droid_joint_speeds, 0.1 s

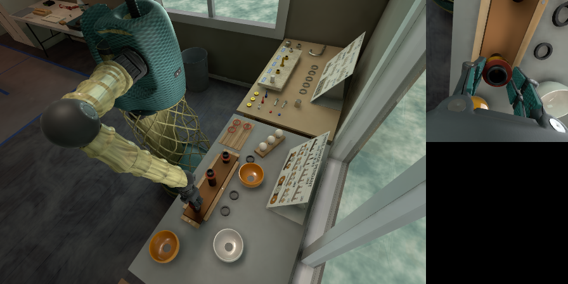R joints 129 48 -7 123 -105 -22 -24, 481 -477 133, 1 0 -100, 100 -8 1, 54. Torso joints 832. Base. Camera 828 -752 1144, -33 51 -80, 90 43 -10

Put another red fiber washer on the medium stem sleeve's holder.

[-0.06, 0.01, 0.04, -0.03, -0.05, -0.01, 0.04, 0.60, 0.000, 0.000, 0.000, 0.00]
